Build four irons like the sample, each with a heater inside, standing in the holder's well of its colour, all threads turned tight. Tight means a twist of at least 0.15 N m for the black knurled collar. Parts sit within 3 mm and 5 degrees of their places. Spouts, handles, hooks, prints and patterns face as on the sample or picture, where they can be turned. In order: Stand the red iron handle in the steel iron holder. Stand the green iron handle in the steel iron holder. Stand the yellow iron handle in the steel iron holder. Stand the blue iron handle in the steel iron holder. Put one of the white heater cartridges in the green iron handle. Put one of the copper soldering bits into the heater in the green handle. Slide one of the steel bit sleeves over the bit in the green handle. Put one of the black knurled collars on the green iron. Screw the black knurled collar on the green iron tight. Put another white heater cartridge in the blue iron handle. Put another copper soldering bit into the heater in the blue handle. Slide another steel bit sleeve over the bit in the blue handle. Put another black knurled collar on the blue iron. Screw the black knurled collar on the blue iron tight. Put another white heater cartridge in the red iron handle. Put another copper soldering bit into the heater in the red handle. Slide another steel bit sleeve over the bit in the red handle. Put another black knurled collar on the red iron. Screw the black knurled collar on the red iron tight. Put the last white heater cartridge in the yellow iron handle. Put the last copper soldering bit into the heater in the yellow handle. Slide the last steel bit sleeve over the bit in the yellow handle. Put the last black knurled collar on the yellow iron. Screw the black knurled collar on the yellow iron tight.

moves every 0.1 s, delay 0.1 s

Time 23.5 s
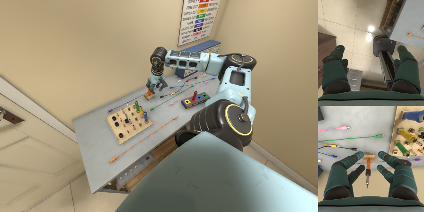C549 R491611374490598516416500445030t519477631i519523631m481523631r481477631e565550338 L394573227500600500562500579112t519566631i519434631m481434631r481566631e404531152 E448550

R441514485500496501500
R447517487500496501500
R454521488500496501500
R467524491
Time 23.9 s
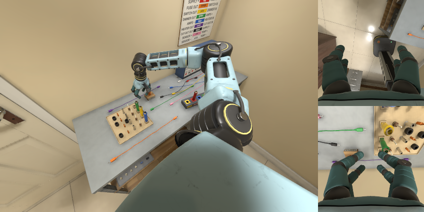C549 R470616369489598515419500441030t519477631i519523631m481523631r481477631e547545344 L394573227500600500562500579112t519566631i519434631m481434631r481566631e405531152 E448550

R479527495
R490527498
R497524499
R500517499
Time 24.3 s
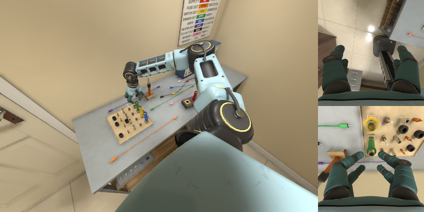C549 R463626367488598515420500440030t519477631i519523631m481523631r481477631e540547345 L394573227500600500562500579112t519566631i519434631m481434631r481566631e405531152 E448550

R501511499
R501505500
hold
hold
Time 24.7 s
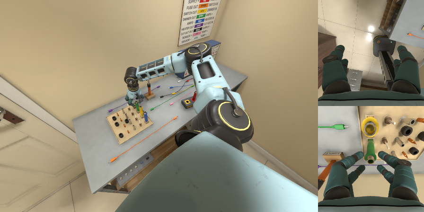C549 R462630367488598515420500440030t519477631i519523631m481523631r481477631e540548345 L394573227500600500562500579112t519566631i519434631m481434631r481566631e405531152 E448550

hold
hold
hold
R501500500
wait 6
R501500499t500510500i500495500m500494500r500506500
R501501499
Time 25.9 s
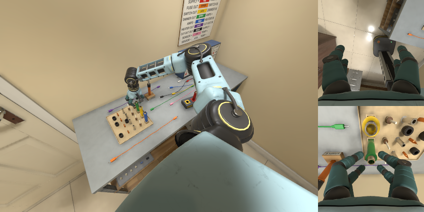C549 R463630367488598515420500440030t519477631i519523631m481522631r481478631e540549345 L394573227501600500562500579112t519566631i519434631m481434631r481566631e405531152 E448550

Rt500505500i500495500
Rt500503500i500495500m500494500r500506500
R500500499t500503499i500496499m500496499r500504499
R500499499t500509496i500488495m500488495r500512495
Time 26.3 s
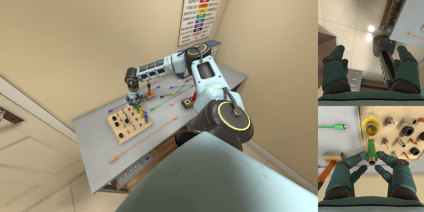C549 R463630367488598515420500440017t519485631i519518632m481515631r481485631e540549345 L394573227501600500562500579112t519566631i519434631m481434631r481566631e404531152 E448550

R501496499t500514494i500480491m500482491r500518491
R501491499t500514494i500478490m500482491r500518491
R501483499t500514494i500477490
R501475500
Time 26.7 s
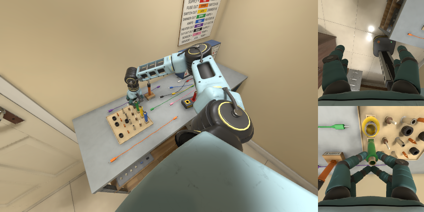C549 R463629367488598515420500440014t519487630i519517631m481506627r481494627e541548345 L394573227501600500562500579112t519566631i519434631m481434631r481566631e405531152 E448550

R506470501i500478490e510489498
R514468503
R527469506500501500500
R539470510500502499500
